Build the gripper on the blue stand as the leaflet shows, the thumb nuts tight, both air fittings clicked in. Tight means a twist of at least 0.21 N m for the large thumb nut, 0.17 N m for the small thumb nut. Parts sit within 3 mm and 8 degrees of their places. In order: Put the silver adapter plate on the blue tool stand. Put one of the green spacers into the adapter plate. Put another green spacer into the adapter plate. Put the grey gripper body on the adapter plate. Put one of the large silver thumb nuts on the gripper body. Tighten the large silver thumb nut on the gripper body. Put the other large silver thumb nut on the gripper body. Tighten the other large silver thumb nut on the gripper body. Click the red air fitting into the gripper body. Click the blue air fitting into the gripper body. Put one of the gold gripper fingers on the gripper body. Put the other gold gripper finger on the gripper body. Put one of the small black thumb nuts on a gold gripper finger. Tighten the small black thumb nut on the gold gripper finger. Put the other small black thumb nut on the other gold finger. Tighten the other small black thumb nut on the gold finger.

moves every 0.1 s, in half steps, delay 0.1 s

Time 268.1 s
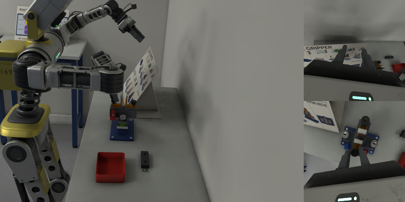C525 R472668606529594518553500415027e474612526 L499611666575564485481500402045e407607716

R495504497483500529500
R495504497481500528500
R495502497481500528500
R497502498487500522500
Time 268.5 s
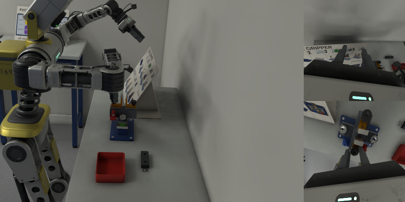C525 R471669605505600503553500415027e475613531 L499611666575564485481500402045e407607716

R498502499494500510500
hold
hold
hold
R500500500500500500473
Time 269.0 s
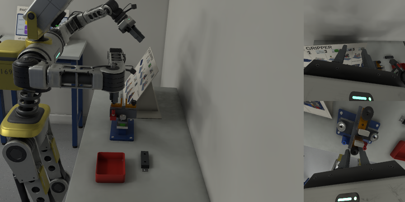C525 R471669605500600500553500415027e475613533 L499611666575564485481500402045e407607716

hold
hold
hold
R500500500500524500500
R500500500500568500500
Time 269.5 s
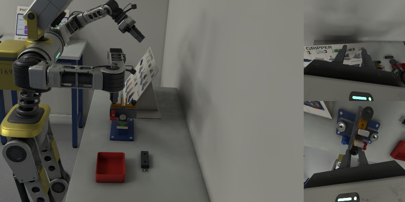C525 R471669605500600500553500415022e475613533 L499611666575564485481500402045e407607716

R500500500500600500500
R500500500500610500500e500498500
R500500500500612500500
R500500500499612502500
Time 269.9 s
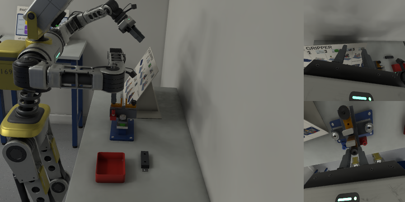C525 R471669605500600500493500400022e475613533 L499611666575564485481500402045e407607716

R500500500499610502500e502500501
R498500499500610500500
R499500497500612500500
R499500497500612500500e499494502
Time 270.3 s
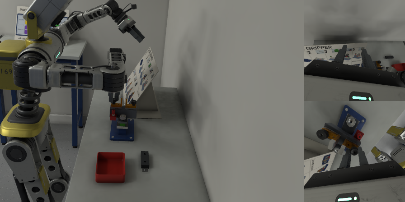C525 R471669605500600500423500436022e475613533 L499611666575564485481500402045e407607716

R498500499500612500500
R500500500500612500500
R500498500502612501500
R498500499502612501500
